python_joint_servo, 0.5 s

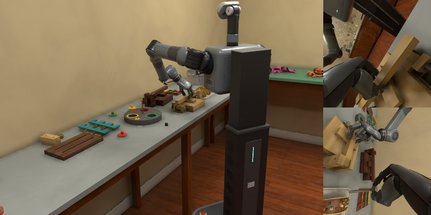R joints 35 46 -24 104 70 -57 -60, 671 -146 212, 62 4 -79, 5 99 9, 5, tips 17 31 123, 25 61 125, 6 45 64, -14 43 56. L joints 93 46 -124 82 -10 53 24, 522 31 90, 24 -35 -91, 85 52 2, 19, tips 17 -28 124, 25 -63 124, 6 -63 123, -14 -42 57. Torso joints 749. Base. Camera -1371 1020 712, 88 -36 -31, -39 -92 -4
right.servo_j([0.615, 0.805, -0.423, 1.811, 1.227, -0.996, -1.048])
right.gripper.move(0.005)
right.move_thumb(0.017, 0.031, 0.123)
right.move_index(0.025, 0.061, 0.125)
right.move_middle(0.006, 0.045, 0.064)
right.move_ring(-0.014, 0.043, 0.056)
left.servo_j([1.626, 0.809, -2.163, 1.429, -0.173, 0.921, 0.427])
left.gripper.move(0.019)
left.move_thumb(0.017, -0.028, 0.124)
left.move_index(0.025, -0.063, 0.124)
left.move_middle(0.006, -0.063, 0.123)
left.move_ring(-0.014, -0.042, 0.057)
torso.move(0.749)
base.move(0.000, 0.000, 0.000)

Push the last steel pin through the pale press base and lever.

right.servo_j([0.613, 0.806, -0.422, 1.814, 1.226, -0.996, -1.047])
right.gripper.move(0.000)
right.move_thumb(0.019, 0.042, 0.120)
right.move_index(0.024, 0.050, 0.121)
right.move_ring(-0.013, 0.043, 0.056)
left.servo_j([1.618, 0.804, -2.160, 1.416, -0.169, 0.933, 0.418])
left.gripper.move(0.004)
left.move_thumb(0.021, -0.059, 0.112)
left.move_index(0.024, -0.048, 0.119)
left.move_middle(0.006, -0.046, 0.115)
left.move_ring(-0.013, -0.042, 0.057)
